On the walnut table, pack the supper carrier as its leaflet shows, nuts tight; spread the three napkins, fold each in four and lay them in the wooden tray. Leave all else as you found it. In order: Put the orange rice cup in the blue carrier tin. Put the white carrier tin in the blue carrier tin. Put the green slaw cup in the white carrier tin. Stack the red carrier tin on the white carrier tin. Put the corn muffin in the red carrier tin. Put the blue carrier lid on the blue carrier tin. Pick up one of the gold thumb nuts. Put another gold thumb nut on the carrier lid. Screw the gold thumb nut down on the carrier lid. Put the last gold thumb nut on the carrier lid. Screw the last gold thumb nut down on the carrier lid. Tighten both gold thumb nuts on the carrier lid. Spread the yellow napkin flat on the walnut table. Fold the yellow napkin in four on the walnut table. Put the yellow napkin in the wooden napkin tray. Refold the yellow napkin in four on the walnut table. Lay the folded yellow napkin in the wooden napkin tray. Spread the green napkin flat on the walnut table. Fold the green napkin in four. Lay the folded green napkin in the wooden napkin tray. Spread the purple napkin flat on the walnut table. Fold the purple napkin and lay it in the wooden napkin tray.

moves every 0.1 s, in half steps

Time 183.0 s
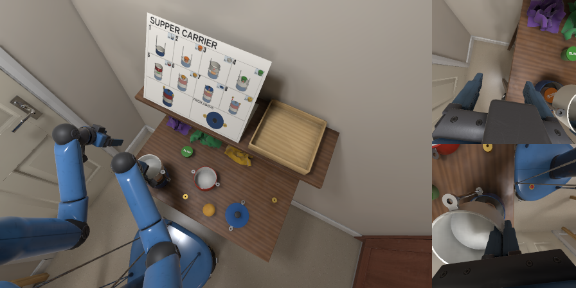C567 R429722300500600500468499405006e467676231 L392710344519591538589501454080e389684248

R500504500
R500504500
R500504500
R500506500
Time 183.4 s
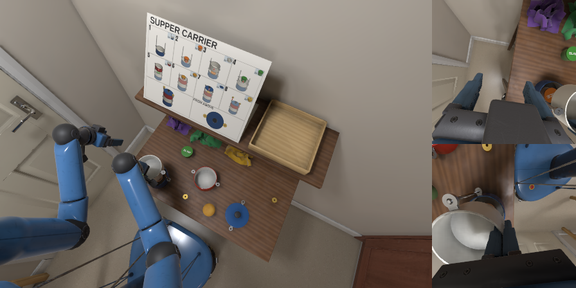C567 R429724300500600499468499405006e467676231 L392710344519591538589501454080e389684248

R500506500
R500508500
R501510498
R501510498
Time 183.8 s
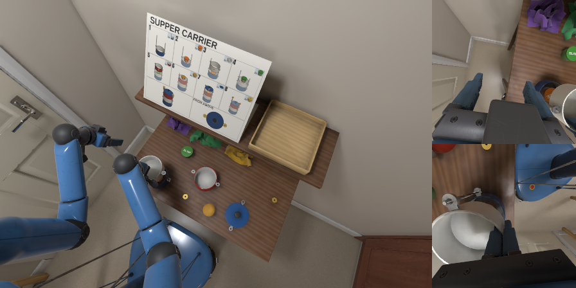C567 R429726300500600499468499405006e467676231 L392710344519591538589501454080e389684248

R500508500
R499508502
R500508500
R500508500
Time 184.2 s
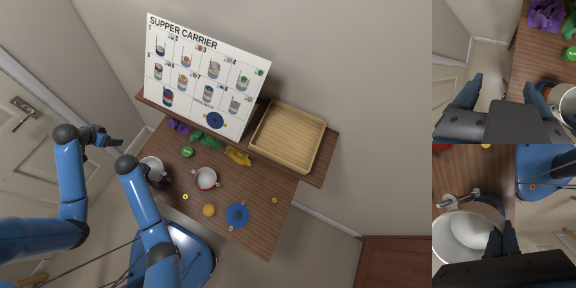C567 R429728300500600499468499405006e467676230 L392710344519591538589501454080e389684248

R500508500
R500508500
R500510500
R500510500
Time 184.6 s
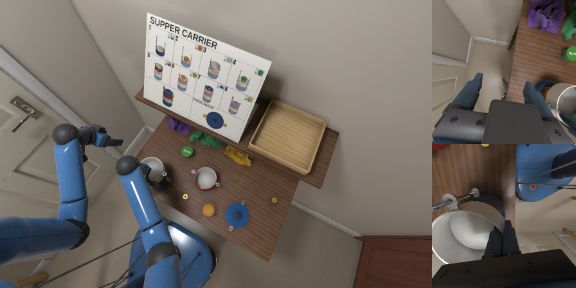C567 R429731300500600499468499405006e467676230 L392710344519591538589501454080e389684248

R500508500
R500508500
R501510498
R501510498
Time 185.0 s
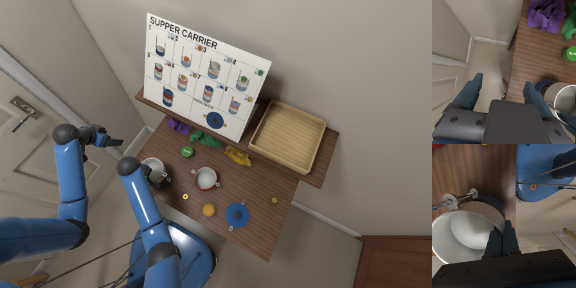C567 R429733300500600499468499405006e467676230 L392710344519591538589501454080e389684248

R500508500
R500508500
R500508500
R500510500
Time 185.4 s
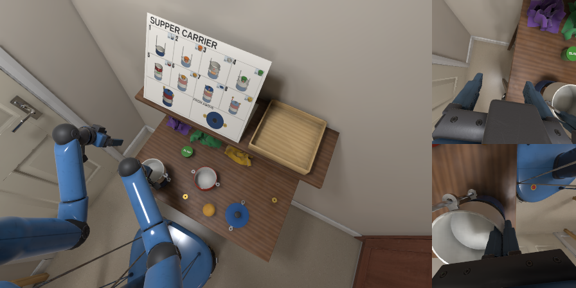C567 R429736300500600499468499405006e467676230 L392710344519591538589501454080e389684248

R500510500
R500508500
R500508500
R500508500
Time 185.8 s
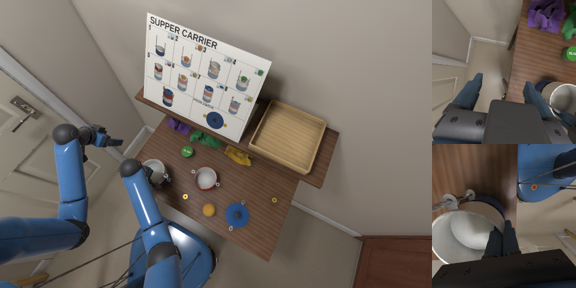C567 R429738300500600499468499405006e467676230 L392710344519591538589501454080e389684248

R500508500
R500508500
R500510500
R500510500
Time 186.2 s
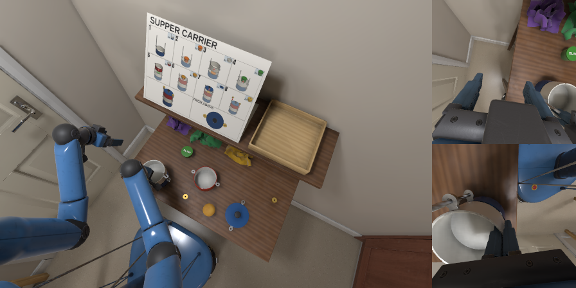C567 R429740300500600499468499405006e467676230 L392710344519591538589501454080e389684248

R500508500
R500508500
hold
hold
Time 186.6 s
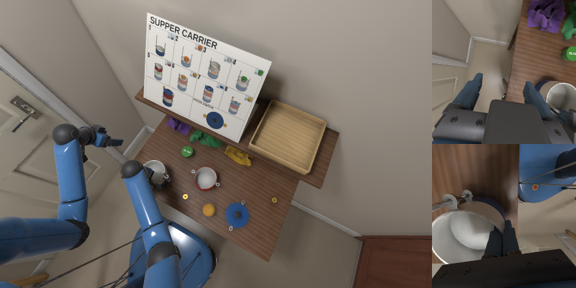C567 R429742301500600500468500405006e467676230 L392710344519591538589501454080e389684248

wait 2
R501504498500500500510
R501504498500500500503
R501504498500500500511
hold
R501502498
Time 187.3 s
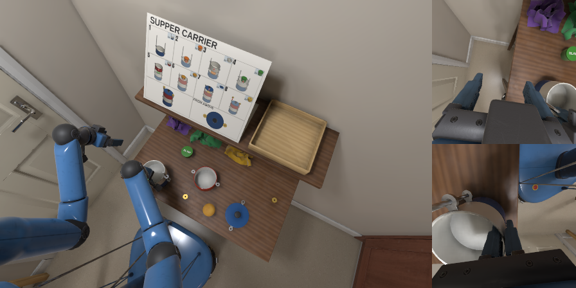C567 R429742300500600500468500405008e467676230 L392710344519591538589501454080e389684248

hold
hold
hold
R498498499500500500508
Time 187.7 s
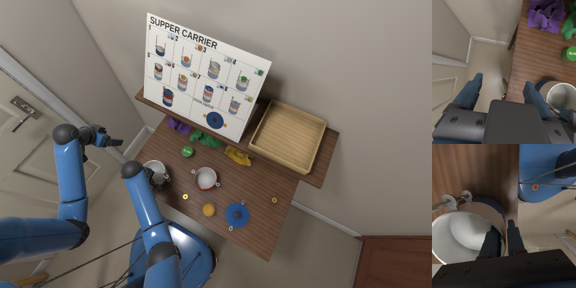C567 R429742300500600500468500405024e467676230 L392710344519591538589501454080e389684248

R500494500
R500488500
R500476500
R500466500
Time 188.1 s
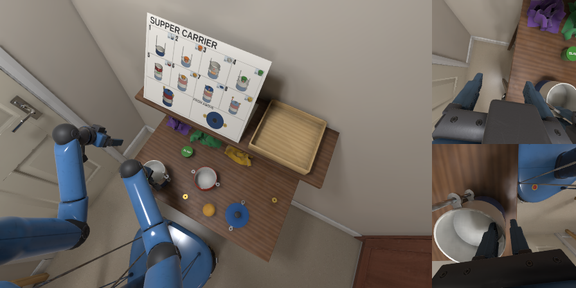C567 R429738300500600500468500405025e467676230 L392710344519591538589501454080e389684248

R501456498
R504452495
R513458491
R527470484501502498500
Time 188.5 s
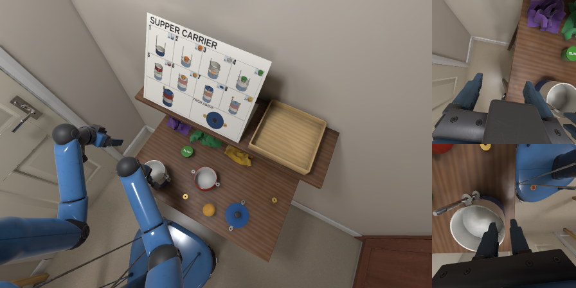C567 R431729299500600500468500405025e468677229 L392710344519591538589500454080e389684248

R544482472504502497500
R556490465505502498500
R564498468504504497500
R567504474
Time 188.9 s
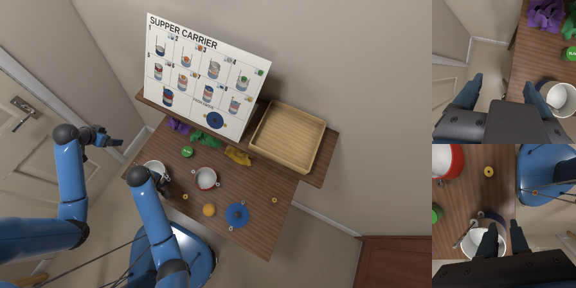C567 R444727292502600503465504406025e474681219 L392710344519591538589501454080e389684248

R570510487501504498500
R576512498
R579514506500506500500
R578514508500506500500
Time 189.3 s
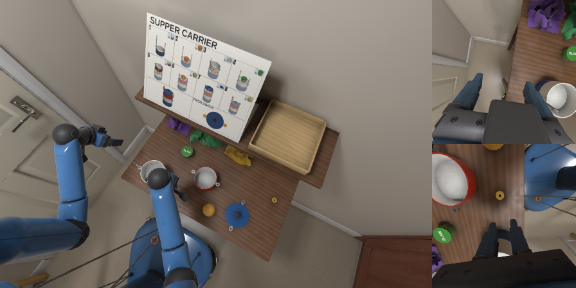C567 R461730292501600504462504408025e480683214 L392710344519591538589500454080e389684248

R576516507500506500500
R575516509500506500500
R573520514497506501500
R569526517496506500500
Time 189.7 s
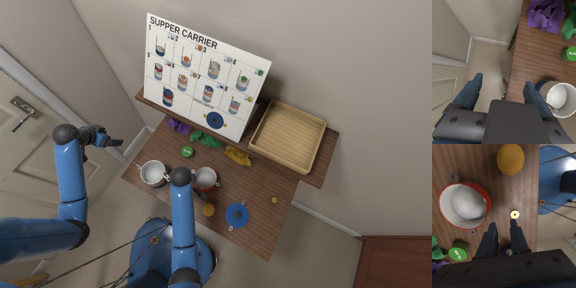C567 R477734295500600502458502409025e483683214 L392709344519591538589501454080e389684248

R560532519497504501500
R546538519497504501500
R531540514
R516540508498502499500
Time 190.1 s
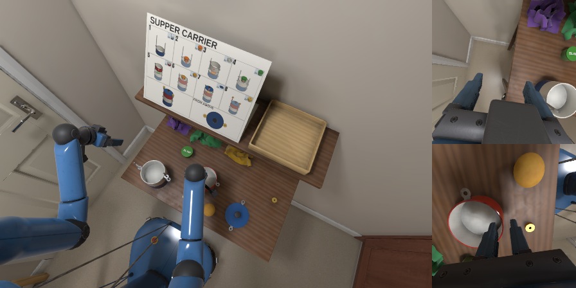C567 R486742298500600500456500410025e485682218 L392710344519591538589501454080e389684248

R505542503
R502542501
R501538498
R500530500
